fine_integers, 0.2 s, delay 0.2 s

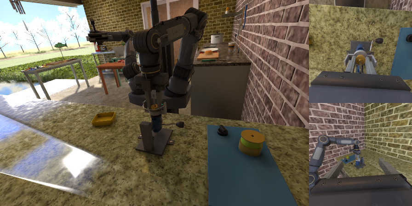R 283 -215 391, 62 78 -9, 79 -62 4, 110. L 548 206 140, 0 0 -100, 1 100 0, 28. Base. Camera 968 417 385, -80 -40 -45, -40 91 -11
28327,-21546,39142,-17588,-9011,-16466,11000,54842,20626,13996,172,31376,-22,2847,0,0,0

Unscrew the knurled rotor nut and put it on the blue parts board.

28342,-21565,39136,-17590,-9021,-16470,11000,54875,20631,14013,-1237,31387,-9,0,-7,-15,-5
